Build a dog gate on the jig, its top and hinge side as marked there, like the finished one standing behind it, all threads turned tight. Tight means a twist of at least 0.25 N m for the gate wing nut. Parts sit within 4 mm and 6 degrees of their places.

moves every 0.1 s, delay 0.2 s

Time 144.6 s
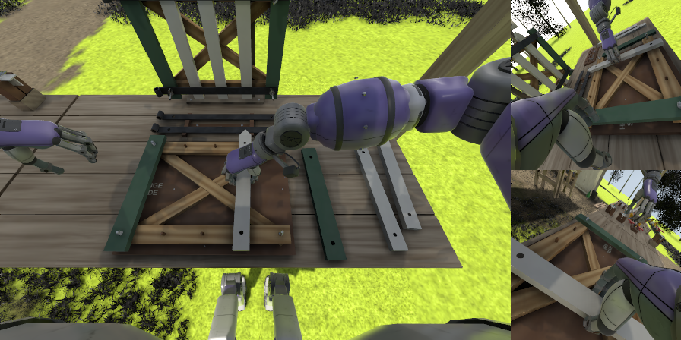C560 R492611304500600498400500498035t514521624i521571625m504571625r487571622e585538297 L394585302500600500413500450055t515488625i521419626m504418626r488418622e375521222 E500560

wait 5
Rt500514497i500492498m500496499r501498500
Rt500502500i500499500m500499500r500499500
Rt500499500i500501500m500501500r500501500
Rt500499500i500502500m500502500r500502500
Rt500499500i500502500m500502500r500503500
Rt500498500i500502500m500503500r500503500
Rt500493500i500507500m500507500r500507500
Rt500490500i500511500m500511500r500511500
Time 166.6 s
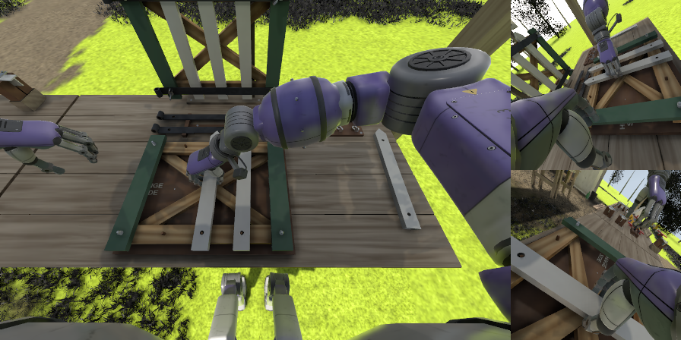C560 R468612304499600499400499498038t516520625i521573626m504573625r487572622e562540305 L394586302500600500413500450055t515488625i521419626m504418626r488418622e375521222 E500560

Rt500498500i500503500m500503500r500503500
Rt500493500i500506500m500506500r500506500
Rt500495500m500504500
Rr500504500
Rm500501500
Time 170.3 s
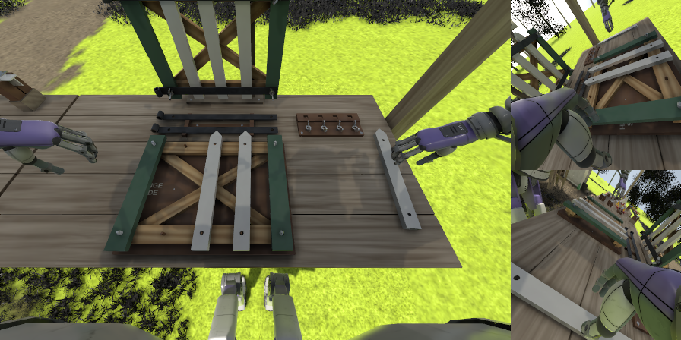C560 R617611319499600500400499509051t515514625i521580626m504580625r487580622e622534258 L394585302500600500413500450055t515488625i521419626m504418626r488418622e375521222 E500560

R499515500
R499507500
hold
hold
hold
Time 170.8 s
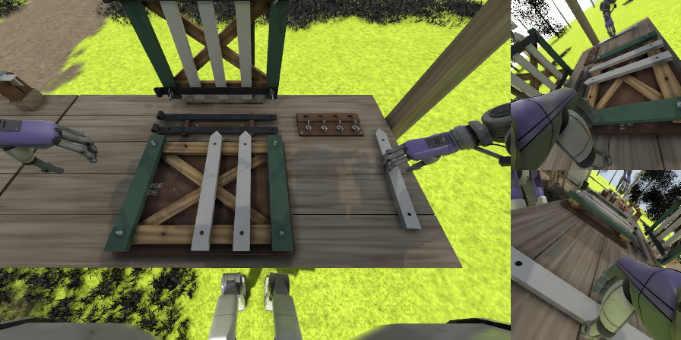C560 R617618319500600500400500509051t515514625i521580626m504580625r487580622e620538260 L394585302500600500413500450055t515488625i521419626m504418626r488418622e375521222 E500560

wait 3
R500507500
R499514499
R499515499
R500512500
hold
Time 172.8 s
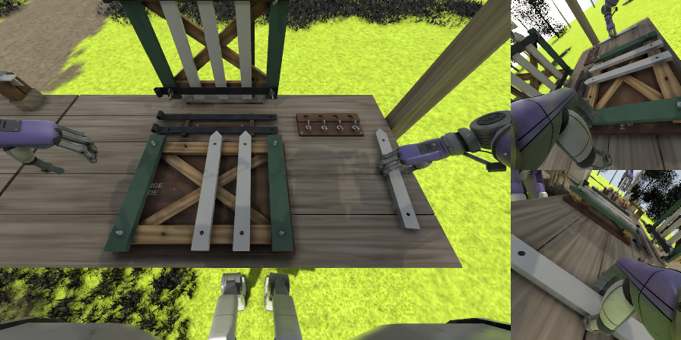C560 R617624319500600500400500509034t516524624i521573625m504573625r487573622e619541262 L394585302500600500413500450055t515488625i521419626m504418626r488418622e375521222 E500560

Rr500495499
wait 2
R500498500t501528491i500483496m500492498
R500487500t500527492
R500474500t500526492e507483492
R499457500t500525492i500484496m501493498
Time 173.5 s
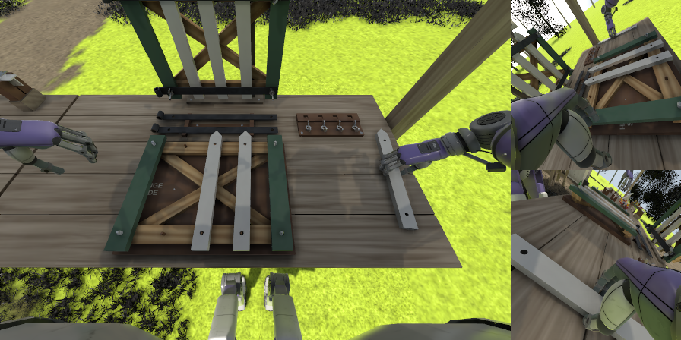C560 R617624319500600500400500509034t516523624i521573625m504572625r487572622e619540261 L394585302500600500413500450055t515488625i521419626m504418626r488418622e375521222 E500560

R495446500t500525493i500485497r501496499
R479451498t500524493
R460461497t499524493i499486497
R444479496499499500500t499523494m500494499
R435492496i499487497
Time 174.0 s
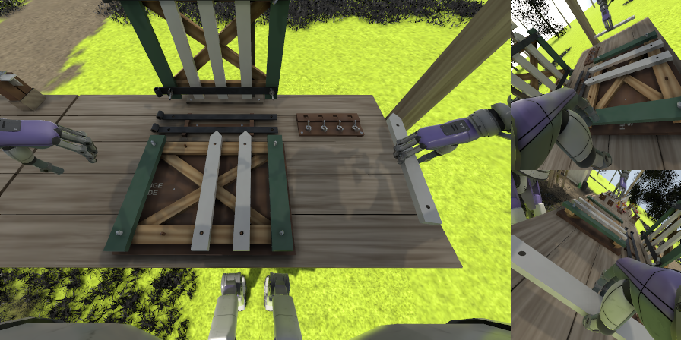C560 R611601319500600500400500509034t516523624i522572625m504572625r488572622e624530251 L394585302500600500413500450055t515488625i521419626m504418626r488418622e375521222 E500560

R433500495500498501500e500496501
R433501494
R432501494500499501500t500522494i500488497r500497499
R431501494500498501500
R432501495
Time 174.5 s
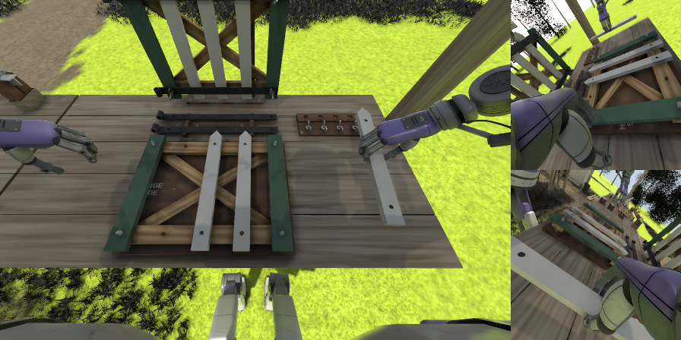C560 R578598316501600500400501507035t515522624i521572625m504572625r488572622e624529253 L394585302500600500413500450055t515488625i521419626m504418626r488418622e375521222 E500560

R433501495500499501500
R431500494500499501500e483499536
R433500494500499501500e478497540
R433500495500498500500t500523493i500487497m500494498
R431501494
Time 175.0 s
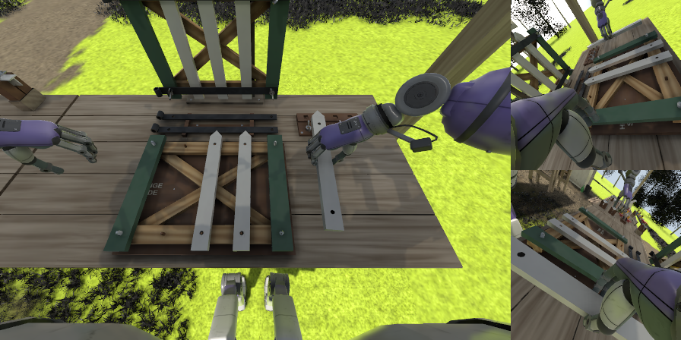C560 R542599313500600500400500504035t515522624i521572625m504572625r488572621e617529269 L394585302500600500413500450055t515488625i521419626m504418626r488418622e375521222 E500560

R433500495500499501500e462499544
R433500494500499501500t500524493i499486497e456498543
R432500495500499501500t500525493m501493498e450499541
R432501495500499501500e445502537
R432501495500499500500t501525493e442504533
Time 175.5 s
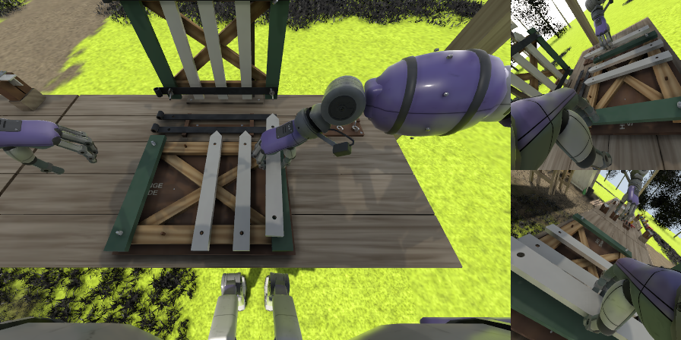C560 R507599310501600500400501502034t515523624i521572625m504572625r488572621e595528293 L394585302500600500413500450055t515488625i521419626m504418626r488418622e375521222 E500560

R433500495500499500500e441505527
R432500495500499501500e438505522
R434500496501499501500e438505515
R434500495501499500500t501524493e437506509
R437501496500499500500e439507504
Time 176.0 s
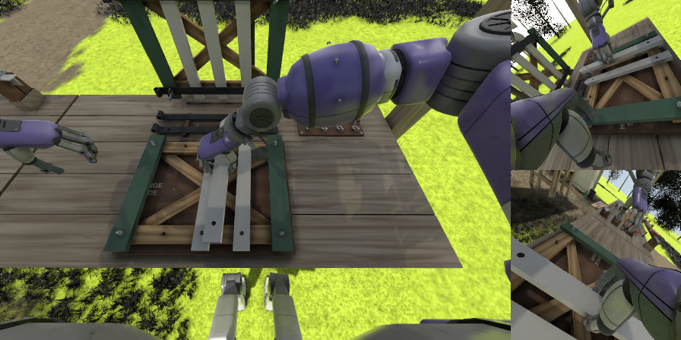C560 R471599306500600499400500499034t515523624i521572625m504572625r488572621e563530306 L394585302500600500413500450055t515488625i521419626m504418626r488418622e375521222 E500560

R447507497500499501500e449510499
R460513498e462519496
R476516500e478525494
R491517501e493526495
R498511501e499517497
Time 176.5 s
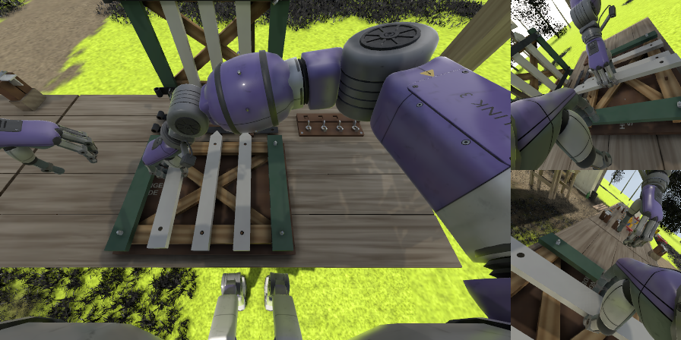C560 R443603304500600499400500497034t515523624i521572625m504572625r488572621e539538305 L394586302500600500413500450055t515488625i521419626m504418626r488418622e376521222 E500560

hold
hold
hold
hold
hold
hold
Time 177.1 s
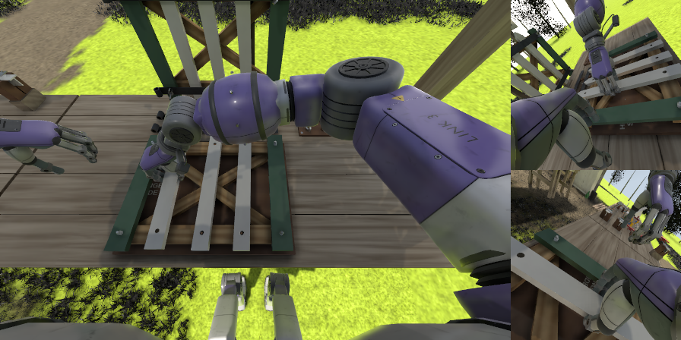C560 R442607304500600499400500497034t515523624i521572625m504572625r488572621e539543304 L394585302500600500413500450055t515488625i521419626m504418626r488418622e375521222 E500560

R501501500
R502502500
R503504499499501500500e504509498
R502505499e504512497
R501506499e502511497
R500505500e501509498
R500505500e500507498
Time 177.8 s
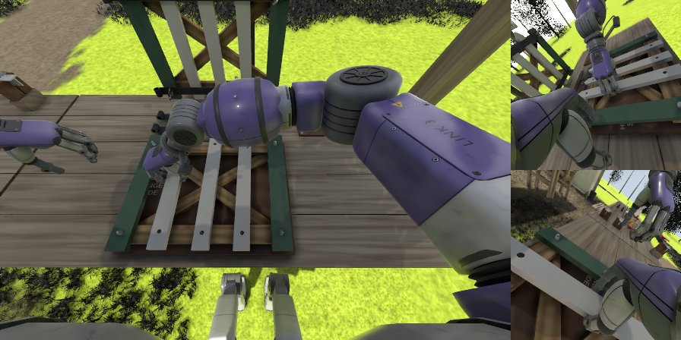C560 R443609304500600498400500498034t515523624i521572625m504572625r488572621e540547304 L394586302500600500413500450055t515488625i521419626m504418626r488418622e375521222 E500560

R500506500e500505499
R500505500e500502499
hold
hold
hold
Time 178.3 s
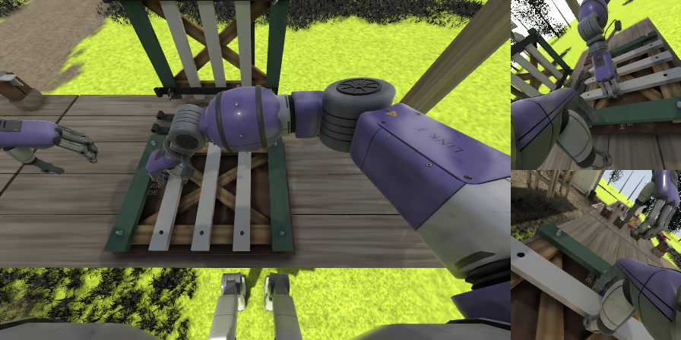C560 R443612304500600499400500498034t515523624i521572625m504572625r488572621e540549303 L394586302500600500413500450055t515488625i521419626m504418626r488418622e375521222 E500560

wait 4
R500500500t501515497i500491498m500496499r500498500
Rt500504500i500498500m500499500r500499500
Rt500499500i500501500m500501500r500501500
Rt500499500i500501500m500501500r500502500
Rt500499500i500502500m500502500r500502500
Rt500498500i500502500m500503500r500503500
Rt500497500i500504500m500504500r500503500
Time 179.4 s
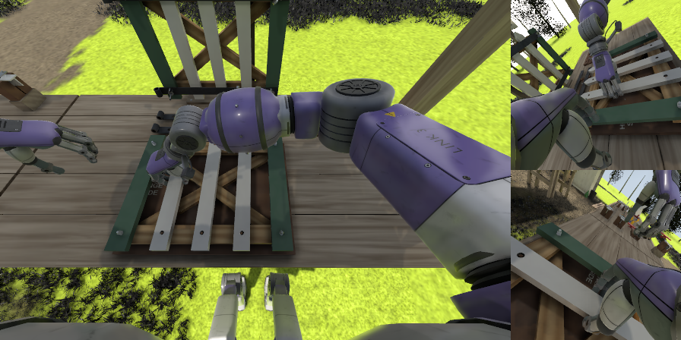C560 R443612304500600499400500498039t515520625i521574626m504574625r487574622e540549303 L394586302500600500413500450055t515488625i521419626m504418626r488418622e375521222 E500560

Rt500497500i500502500m500501500
hold
hold
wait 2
R500497500
R500489500
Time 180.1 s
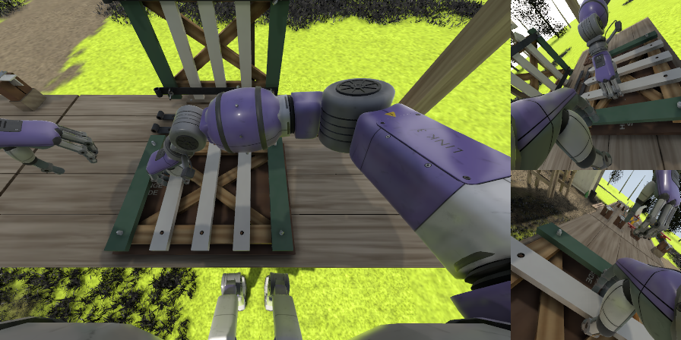C560 R443612304500600499400500498045t515517625i521577626m504576625r487577622e540549303 L394586302500600500413500450055t515488625i521419626m504418626r488418622e375521222 E500560

R500481500
R500475500
R500474500
R500479500
R500485501
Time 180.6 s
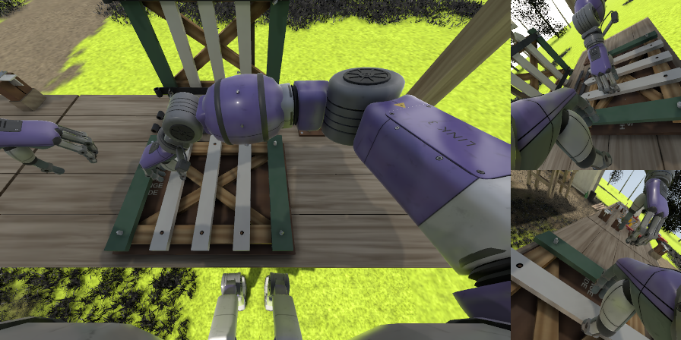C560 R443601304500600499400500498045t515517625i521577626m504576625r487577622e541544304 L394586302500600500413500450055t515488625i521419626m504418626r488418622e375521222 E500560

R500493500
hold
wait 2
Lt500501500i500498500m500499500
Lt499507500i501491501m501494500r500510497
Lt500516500i501486501m501486501r501531483
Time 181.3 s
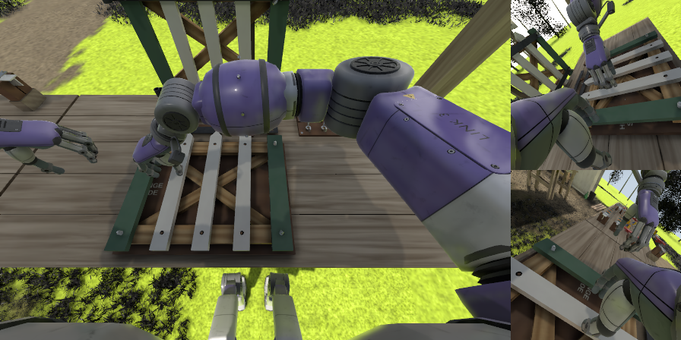C560 R443598304500600499400500498045t515517625i521577626m504576625r487577622e541542305 L394586302500600500413500450055t515488625i521418626m504418626r488418622e375521222 E500560

Lt500520499i502481499m502480500r502539464
Lt500516498i501488498m502482499r502528454
Li501492498r502511467
Lt500503499
Lr500500494
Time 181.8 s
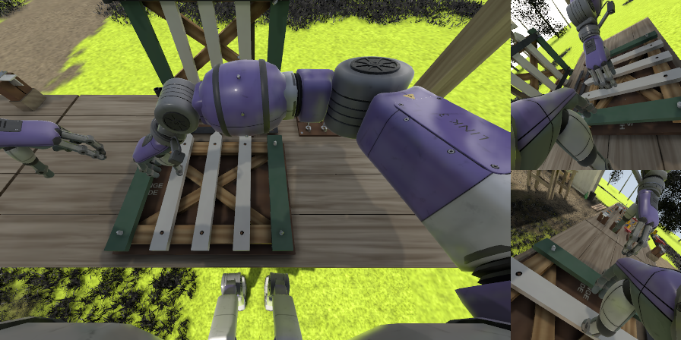C560 R443598304500600499400500498045t515517625i521577626m504576625r487577622e541542305 L394586302500600500413500450096t515511623i523396625m506395625r490460573e375521222 E500560

Lr500499496
hold
Rt500498500i500502500m500501500
Rt500491501i501510501m500507501r500491497
Rt500481501i501517501m501517501r501476485
Rt500478499i502523499m502524500r502464461
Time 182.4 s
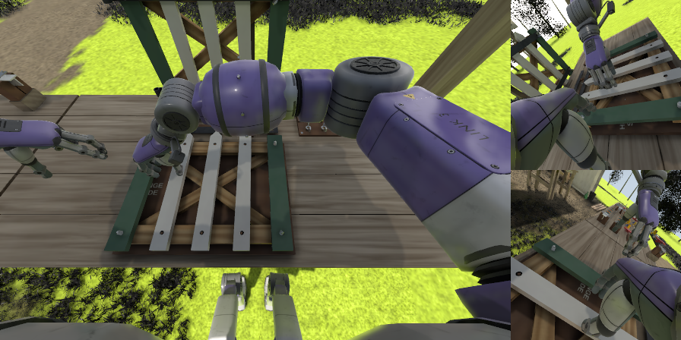C560 R443598304500600499400500498047t515516625i521578626m504577626r487577622e541542305 L394586302500600500413500450096t515512623i523394624m506394625r490460566e375521222 E500560

Rt500481497i502515498m502522499r502474455
Ri501510498r502490468
hold
Rr500500494
Rr500501495
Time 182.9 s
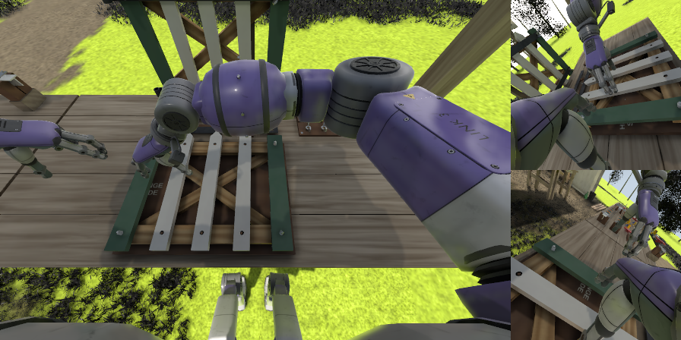C560 R443598304500600499400500498096t515489623i524604625m506606626r490539572e541542305 L394586302500600500413500450096t515512623i523394624m506394625r490460566e375521222 E500560

hold
hold
hold
R508500508500506500500t500508501i500494501m500497499 L508502508500496500500t500492501i500503501m500504500
R517500517500513500500t500513501i500488501m500491499e519495503 L517504517500491500500t500487501i500509501m500509500
